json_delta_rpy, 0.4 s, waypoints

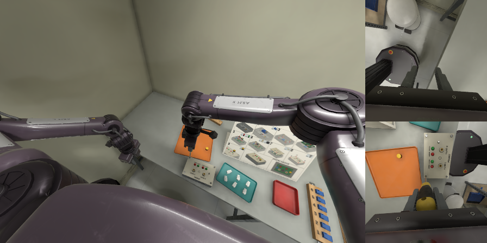R 419 91 204, -1 0 -100, -100 -7 1, 33. L 292 366 103, 0 0 -100, 99 12 0, 42. Base. Head 20 50. Camera 127 30 755, 60 22 -77, 34 -94 0

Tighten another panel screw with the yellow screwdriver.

{"right": {"position": {"x": -0.2, "y": 0.4, "z": 5.5}, "rotation": {"roll": -0.1, "pitch": 0.1, "yaw": -0.4}, "grip": 0.00}, "left": {"position": {"x": -0.2, "y": 0.1, "z": 0.5}, "rotation": {"roll": -0.4, "pitch": 0.0, "yaw": 0.1}}, "base": {"forward": -0.2, "left": -0.2, "turn_left": 0.0}}
